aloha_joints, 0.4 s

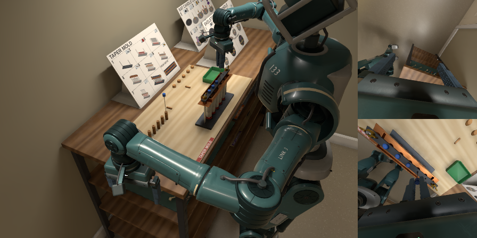R joints 100 74 -84 132 -78 99 20, 320 -274 1098, 0 0 -100, 64 -77 0, 12. L joints 105 72 -95 89 -85 100 -77, 451 449 1108, 0 0 -100, 100 -8 0, 110. Torso joints 460. Base. Camera 202 853 1742, 21 -73 -65, -97 -23 -5
[1.839, 1.250, -1.659, 1.546, -1.490, 1.741, -1.348, 1.00, 1.737, 1.286, -1.471, 2.310, -1.357, 1.726, 0.349, 0.11, 0.460, 0.000, 0.000, 0.000]

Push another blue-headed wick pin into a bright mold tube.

[1.839, 1.250, -1.659, 1.546, -1.490, 1.740, -1.348, 1.00, 1.623, 1.317, -1.528, 2.345, -1.497, 1.610, 0.405, 0.00, 0.460, 0.000, 0.000, 0.000]
